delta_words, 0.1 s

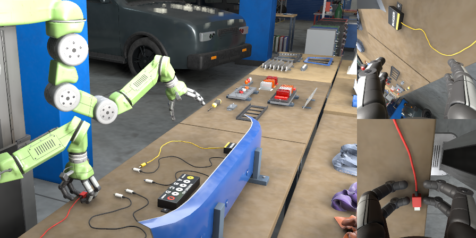R -316 710 1268, 0 100 0, -93 0 37, 27, tips 18 -23 129, 18 20 129, -18 20 129, -18 -21 129. L 52 527 1779, 46 82 34, -87 49 0, 126, tips 18 74 147, 18 -74 147, -18 -74 147, -18 74 147. Base. Camera 705, 1 31 95, 100 -2 0

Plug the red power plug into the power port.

R left 2 down 2 open 8t500497502i500506502m500506502r500495502 L right 0 B500500500
